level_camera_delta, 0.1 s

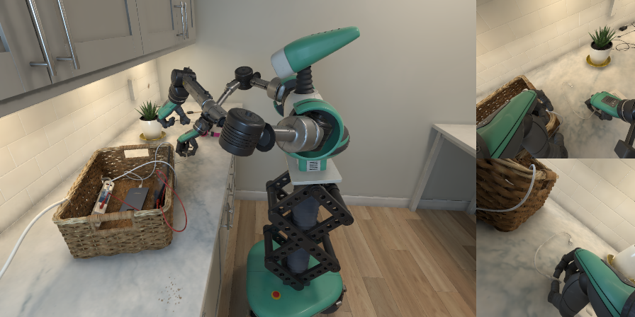R -235 569 1086, -5 99 -11, -99 -6 -11, 0, tips 17 36 106, 20 53 108, 6 44 64, -10 41 57, -21 41 52. L -230 366 950, 22 93 29, 97 -18 -14, 29, tips 16 -16 107, 16 -77 108, 6 -43 74, -10 -40 66, -21 -39 60. Base. Camera 1494, 0 47 88, 100 -1 0

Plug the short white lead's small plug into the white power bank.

R501483500500500500500t500506498i501495496m500501499r499501498l500501499 L500500500t500500500i499500500m500500500r500499500l500500500 B500500500
